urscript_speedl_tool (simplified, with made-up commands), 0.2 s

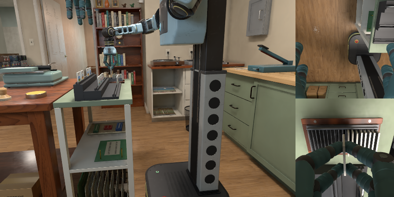R -247 101 1300, 0 100 0, 99 0 10, 0, tips 19 -7 130, 19 5 131, -19 6 130, -19 -6 130. L -215 -109 676, 0 100 0, -10 0 99, 112, tips 19 66 131, 19 -66 131, -19 -66 131, -19 66 131. Base. Camera 1005, -1 24 97, 100 2 0

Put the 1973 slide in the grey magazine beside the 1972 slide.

right: speedl(in_tool([0.000, 0.001, 0.082, -0.04, -0.03, 0.04]), a=5)
right: rq_move(255)
right: set_thumb([0.000, 0.000, 0.000])
right: set_index([0.000, 0.000, 0.000])
right: set_middle([0.000, 0.000, 0.000])
right: set_ring([0.000, 0.000, 0.000])
left: speedl(in_tool([0.000, 0.000, 0.000, 0.00, 0.00, 0.00]), a=5)
left: rq_move(0)
left: set_thumb([0.000, 0.000, 0.000])
left: set_index([0.000, 0.000, 0.000])
left: set_middle([0.000, 0.000, 0.000])
left: set_ring([0.000, 0.000, 0.000])
set_base([0.000, 0.000, 0.00])
